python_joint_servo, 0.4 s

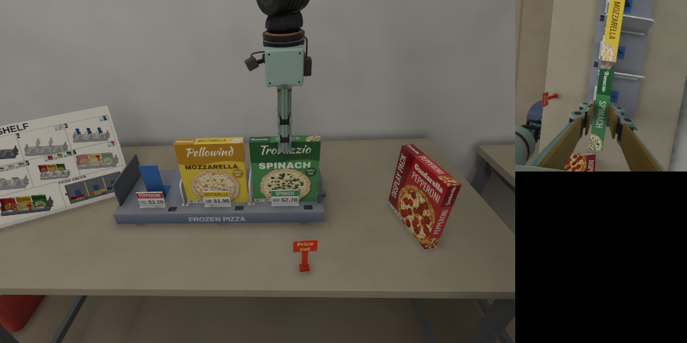R joints 49 29 106 -1 44 -50, 501 -545 242, 0 -1 -100, 3 -100 1, 31. Torso joints 130. Base. Camera 494 153 625, 10 -82 -57, -100 -8 -6
arm.servo_j([0.855, 0.507, 1.858, -0.010, 0.767, -0.877])
arm.gripper.move(0.031)
torso.move(0.130)
base.move(0.000, 0.000, 0.000)

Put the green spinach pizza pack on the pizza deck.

arm.gripper.move(0.050)
